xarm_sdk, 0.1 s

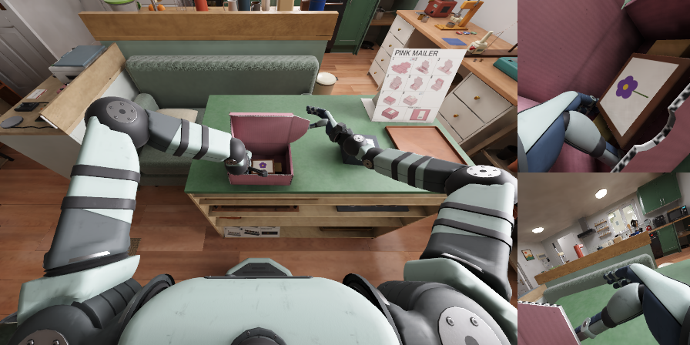R 650 -185 1002, 33 92 -22, 94 -30 17, 81, tips 13 -11 103, 17 88 104, 3 89 106, -11 90 102. L 519 44 861, 5 0 -100, -100 7 -5, 81, tips 11 15 101, 18 -89 104, 3 -87 104, -11 -90 102. Base. Head 0 57. Camera 117 -2 1443, 54 0 -84, 0 -100 0
right.set_servo_cartesian([650.5, -185.3, 1002.2, 142.0, -74.1, 109.2])
right.set_gripper_position(850)
right.move_thumb(12.8, -10.6, 103.2)
right.move_index(17.4, 88.4, 104.5)
right.move_middle(3.4, 89.1, 105.6)
right.move_ring(-11.0, 89.7, 101.8)
left.set_servo_cartesian([519.1, 44.2, 861.1, -177.1, 0.4, -94.1])
left.set_gripper_position(850)
left.move_thumb(11.3, 15.4, 101.3)
left.move_index(18.0, -89.2, 104.2)
left.move_middle(2.7, -86.6, 104.1)
left.move_ring(-10.7, -90.4, 102.5)
base.move(0.0, 0.0, 0.0)
head.move(-0.1, 57.3)

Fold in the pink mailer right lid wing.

right.set_servo_cartesian([630.8, -185.2, 999.7, 142.0, -74.2, 107.7])
right.move_thumb(13.1, -9.8, 102.8)
right.move_index(17.3, 88.5, 104.4)
right.move_middle(3.3, 88.7, 105.4)
left.set_servo_cartesian([515.2, 46.0, 840.2, -178.7, 0.4, -94.6])
left.set_gripper_position(795)
left.move_thumb(14.3, 4.8, 104.3)
left.move_index(17.3, -90.0, 104.3)
left.move_middle(4.6, -93.1, 105.9)
base.move(-0.1, 0.0, 0.0)
